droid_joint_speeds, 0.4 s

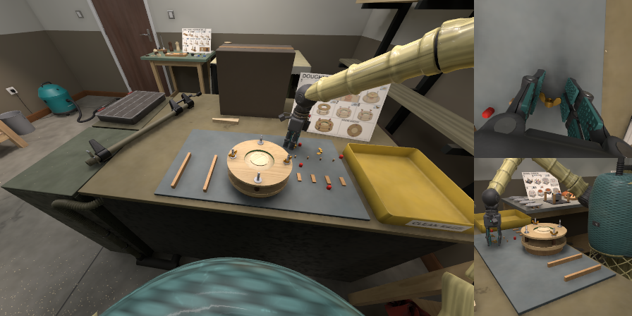R joints 134 24 31 100 -47 -53 154, 774 -166 39, 2 4 -100, 91 -42 1, 37. Torso joints 463. Camera 134 13 516, 72 10 -69, 13 -99 0

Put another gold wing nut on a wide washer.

[0.07, 0.51, 0.20, 0.15, 0.58, 0.22, -1.21, 0.72, 0.002]
